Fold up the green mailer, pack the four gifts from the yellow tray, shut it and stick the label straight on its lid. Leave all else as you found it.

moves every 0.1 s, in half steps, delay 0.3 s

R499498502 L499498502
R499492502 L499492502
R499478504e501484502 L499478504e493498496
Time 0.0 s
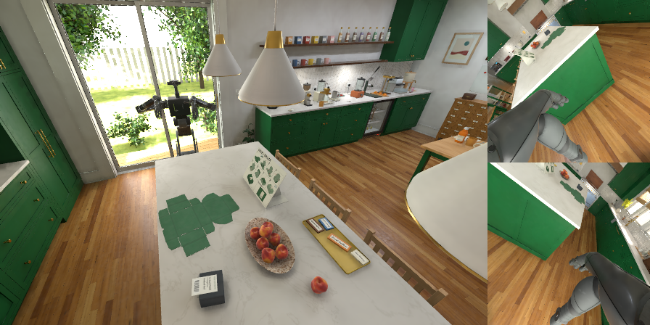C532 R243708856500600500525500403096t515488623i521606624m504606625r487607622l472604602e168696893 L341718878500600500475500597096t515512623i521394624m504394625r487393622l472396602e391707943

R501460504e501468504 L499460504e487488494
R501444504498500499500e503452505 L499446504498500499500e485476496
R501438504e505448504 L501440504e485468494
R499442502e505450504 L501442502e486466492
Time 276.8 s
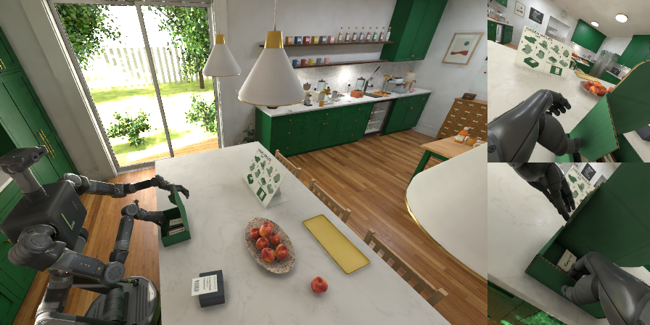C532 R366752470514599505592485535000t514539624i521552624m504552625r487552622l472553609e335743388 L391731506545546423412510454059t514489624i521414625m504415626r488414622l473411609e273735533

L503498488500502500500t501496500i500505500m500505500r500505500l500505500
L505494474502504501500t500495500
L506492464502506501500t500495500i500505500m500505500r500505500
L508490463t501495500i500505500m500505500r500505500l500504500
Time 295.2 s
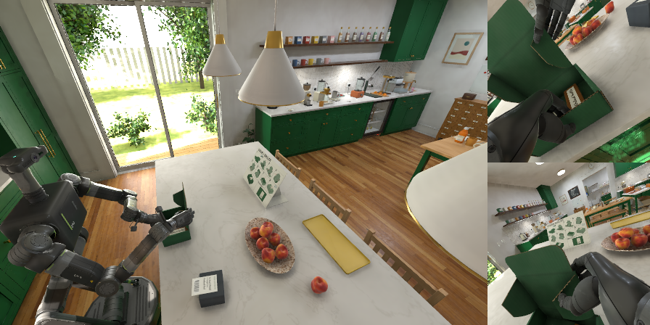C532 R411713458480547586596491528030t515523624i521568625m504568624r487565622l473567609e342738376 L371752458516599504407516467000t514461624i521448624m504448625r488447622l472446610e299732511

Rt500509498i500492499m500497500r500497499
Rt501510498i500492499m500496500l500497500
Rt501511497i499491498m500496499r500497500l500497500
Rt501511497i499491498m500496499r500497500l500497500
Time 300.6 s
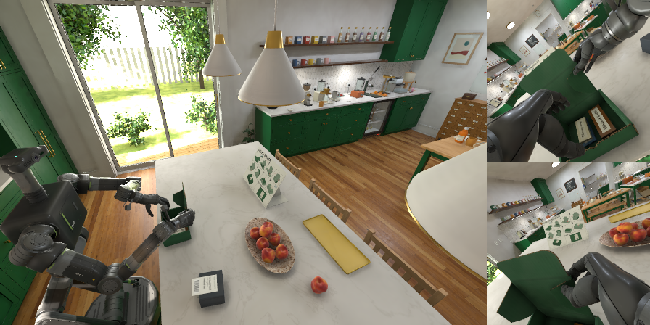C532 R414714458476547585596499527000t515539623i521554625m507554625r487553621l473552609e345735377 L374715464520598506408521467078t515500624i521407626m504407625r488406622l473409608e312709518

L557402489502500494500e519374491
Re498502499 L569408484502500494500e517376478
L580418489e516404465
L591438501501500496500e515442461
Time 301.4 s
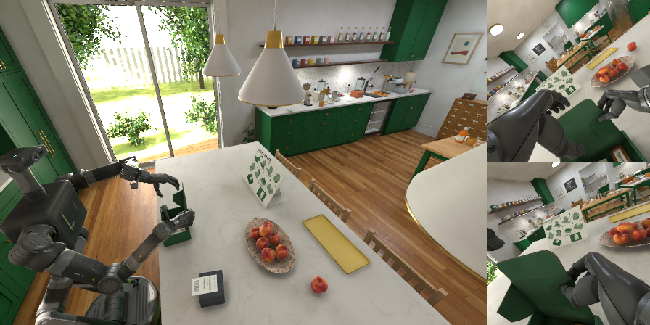C532 R414714458476547585596499527000t515539623i521554625m507554625r487553621l473552609e345735377 L397680464527596509410528467078t515500624i521407626m504407625r488406622l473409608e320668515

L610500543e517486440
Rm503488493 L590500534e515478440
R498514501497500503500 L552500521
Rt499531483
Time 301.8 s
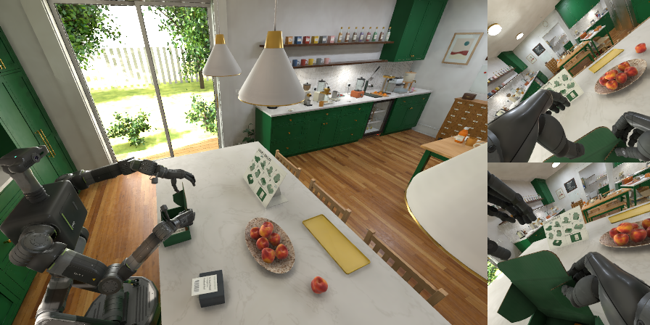C532 R414713458476546585596499527000t514539623i520554625m501553624r487553621l473552609e345735377 L418679471526596509410528467078t515500624i521407626m504407625r488406622l473409608e323665507

R496514501m500487492
hold
hold
hold
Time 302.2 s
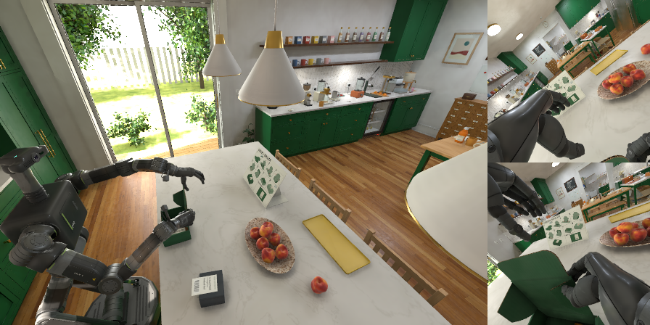C532 R414714458476546585596499528000t515539623i520554625m505554624r487553621l473552609e345735377 L428679474527596509410528468078t515500624i521407626m504407625r488406622l473409608e325662499

L500500500
L501502498
hold
Rt498531484
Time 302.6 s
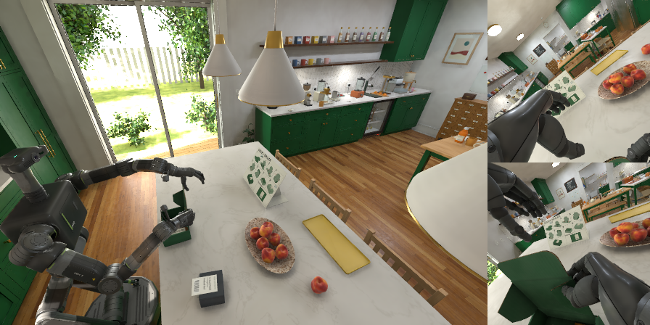C532 R414713458476546585596499528000t514539623i520554624m501553624r487553621l473552609e345735377 L427679474527596509410529468078t515500624i521407626m504407625r488406622l473409608e325663499

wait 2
L501518498499500504500e502500494
L503536497498500508500e503500488
L506550493495500509500e504502487
Rt497531484m504486492 L504546495495500509500e503502488
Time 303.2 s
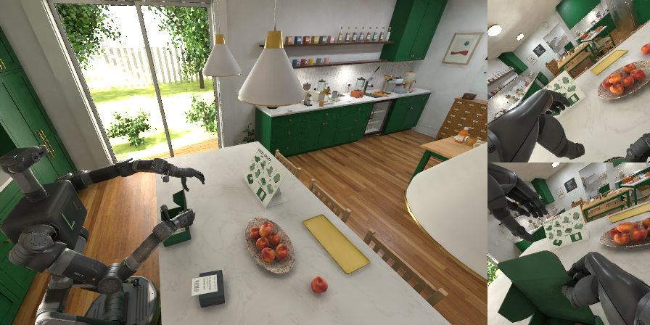C532 R414713458476546585596499528000t514539623i520554624m501553624r487553621l473552609e345735377 L428680474527596509410529468078t515500624i521407626m504407625r488406622l473409608e325663499

L490528491e501500502
L475510491e497498520
L464498488
L460496489
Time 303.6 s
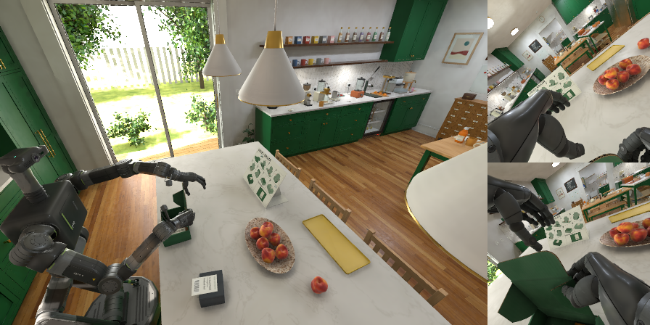C532 R414713458476546585596499528000t514539623i520554624m501553624r487553621l473552609e345735377 L429688473522597507408523467078t515500624i521407626m504407625r488406622l473409608e326663497

L456500486
L456506486499500502500t500503500
Ri499482491 L456518486499500504500
L456530486498500506500t499507499
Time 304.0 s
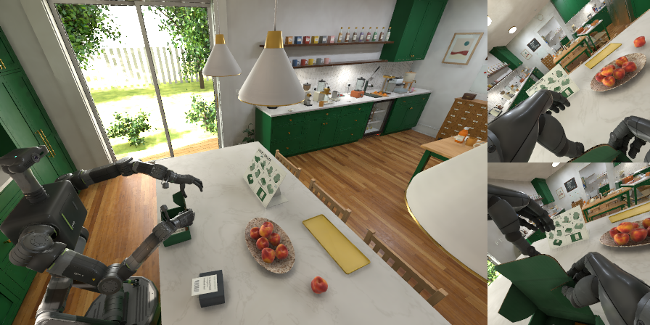C532 R414713458476546585596499528000t514538623i520553624m502553624r487553621l473552609e345735377 L423690470522597507408523467075t515497625i521407626m504407625r488406622l473409608e324663502

Ri499484492 L462542487498500508500t499509499
L470552489498500508500t499510499
L481560495498500508500t499511499e499524512
L487560496498502506500t499510498e499520510
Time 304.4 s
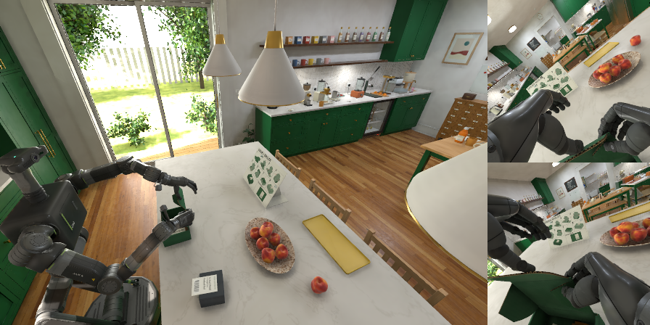C532 R413713458476546585596499528000t513538623i522552624m502553624r487553621l473552609e345735377 L415692467520598506408521467072t515494625i521407626m504407625r488406622l473409608e323664507

L492542498t499510498e500516506
L496522501499500502500
hold
Rt497532483i500483492m503486491 Lt500502500
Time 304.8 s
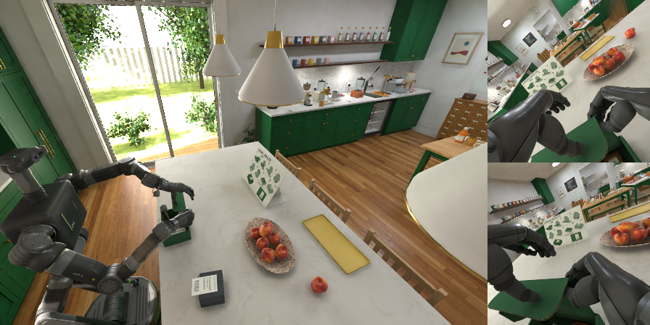C532 R414713458476546585596499528000t513538623i520553624m502553624r487553621l473552609e345735377 L410701466516599505407517466078t515499625i521407626m504407625r488406622l473409608e323668510

Lt500501500
R496514501499500498500 L494504500t500492501i500505500m500506500r500505500l500506501
R486512498501500488500m499488493 L482508499t500485501i500511500m500511500r500510500l500512501
R479512494503500482500 L469512500500500500500i500511500m500512500r500511500
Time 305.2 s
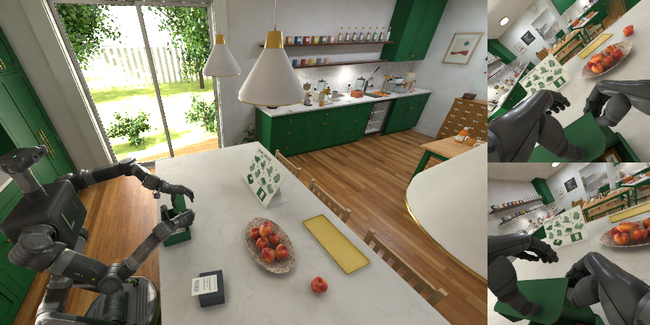C532 R414713458476546585596499528000t513538623i520553624m503553624r487553621l473552609e345735377 L410704466515599504407516466083t515505624i521407626m504407625r488406622l473409608e323669510

R473512492503502482500 L465514500t501487500i500511500m500511500r500511500
R471512492505502483500 L465516499t500489500i500505500m500505500r500505500l499499499
R473512492504500485500 L467518499t499494500i500501500m500501500r500505500l499500500
R473512492504500485500 L467518499t499495500i500503500m500502500
